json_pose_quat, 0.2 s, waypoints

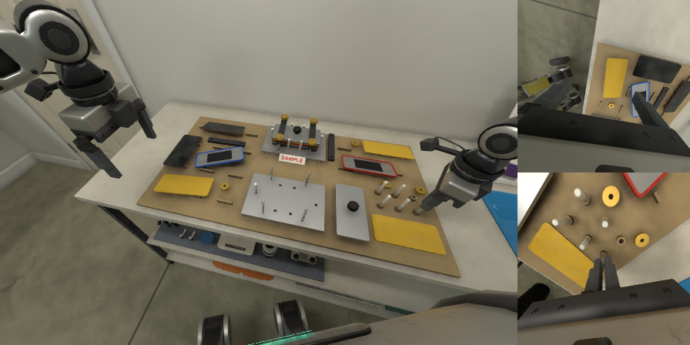R 292 -467 59, 0 0 -100, 60 -80 0, 7. L 454 197 192, 0 0 -100, 92 -39 0, 110. Base. Head -10 50. Camera 116 -13 476, 63 -11 -77, -17 -99 0
{"right": {"position": [0.292, -0.467, 0.059], "rotation": [0.000, -0.948, -0.318, 0.000], "gripper": 0.007}, "left": {"position": [0.454, 0.197, 0.192], "rotation": [0.001, -0.834, -0.551, -0.002], "gripper": 0.110}, "base": [0.000, 0.000, 0.000], "head": [-0.169, 0.871]}

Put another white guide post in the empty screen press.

{"right": {"position": [0.292, -0.467, 0.066], "rotation": [0.001, -0.948, -0.318, 0.000], "gripper": 0.000}}
